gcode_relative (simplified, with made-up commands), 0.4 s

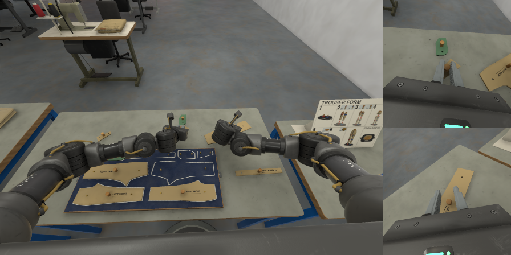R 610 -237 64, 68 -44 -58, -54 -84 0, 31. L 606 29 64, 78 -24 -58, -29 -96 0, 14. Base. Camera 127 -4 659, 62 -3 -78, -5 -100 0

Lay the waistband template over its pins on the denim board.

T1 G91 G1 X-10.5 Y-20.6 Z12.1 A0.1 B0.4 C15.8 S30.5
T2 G91 G1 X-24.3 Y84.8 Z17.1 A0.1 B-0.1 C-9.4 S0.5
